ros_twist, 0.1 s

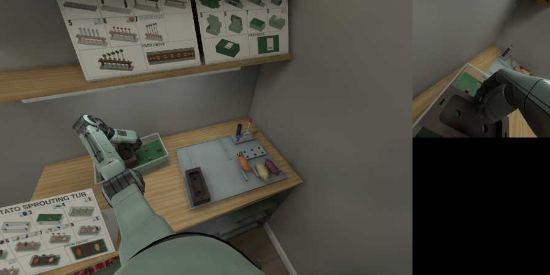R 764 216 142, 7 9 -99, 19 -98 -7, 8, tips 20 41 148, 32 67 150, 10 69 149, -13 52 68. Base. Camera 109 -22 798, 68 -19 -71, -27 -96 0

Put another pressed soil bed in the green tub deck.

twist: {linear: {x: 0.002, y: 0.004, z: -0.047}, angular: {x: 0.04, y: 0.05, z: -0.07}}
gripper: {position: 0.000}
thumb: {thumb_x: 0.000, thumb_y: 0.000, thumb_z: 0.000}
index: {index_x: 0.000, index_y: 0.000, index_z: 0.000}
middle: {middle_x: 0.000, middle_y: 0.000, middle_z: 0.000}
ring: {ring_x: 0.000, ring_y: 0.000, ring_z: 0.000}
cmd_vel: {linear: {x: 0.000, y: 0.000}, angular: {z: 0.00}}
